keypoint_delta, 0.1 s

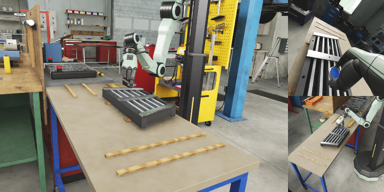R -53 282 1216, -1 100 1, -1 1 -100, 25, tips 20 26 148, 20 86 149, 8 54 76, -14 52 67. Base. Camera 398, 1 28 96, 100 -5 0

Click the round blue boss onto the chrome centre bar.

R521504452498501481505500512t501514497i502486497m500499500r500500500 B500500500
